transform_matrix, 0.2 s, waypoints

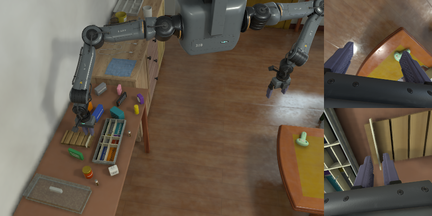R 238 -703 727, 0 0 -100, -35 -94 0, 22. L 187 399 746, 0 0 -100, -14 99 0, 94. Base. Camera 1256 -470 1974, -66 11 -74, 19 98 -2
right matrix: 0.937 -0.350 -0.005 0.238 -0.350 -0.937 0.001 -0.703 -0.005 0.001 -1.000 0.727; gripper: 0.022
left matrix: -0.990 -0.143 -0.001 0.187 -0.143 0.990 -0.001 0.399 0.001 -0.001 -1.000 0.746; gripper: 0.094
base: 0.000 0.000 0.000

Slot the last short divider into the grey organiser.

right matrix: 0.937 -0.350 0.007 0.238 -0.350 -0.937 0.001 -0.704 0.006 -0.003 -1.000 0.712; gripper: 0.000
left matrix: -0.990 -0.143 0.000 0.187 -0.143 0.990 -0.002 0.399 0.001 -0.002 -1.000 0.746
